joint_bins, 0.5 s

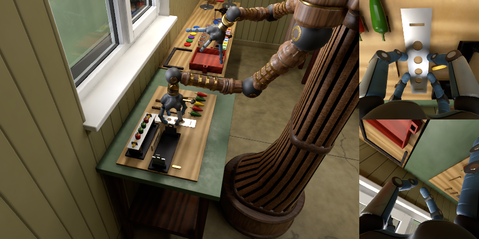R joints 68 62 -100 137 33 -89 -24, 610 -222 253, 55 2 -83, 1 100 3, 16, tips 0 -18 179, 146 0 157, 0 18 179, -146 0 157. L joints -57 30 78 100 -30 -104 -64, 613 243 31, 0 0 -100, -81 58 0, 70, tips 0 41 179, 48 -5 179, 3 -48 179, -45 2 178. Torso joints 511. Camera 186 1207 981, 28 -69 -67, -92 -39 2

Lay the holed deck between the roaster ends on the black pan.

128 128 128 128 128 128 128 21 128 128 128 128 128 128 128 128 128 128 128 128 133 136 119 143 118 110 120 70 128 128 128 128 128 128 128 128 128 128 128 128 128
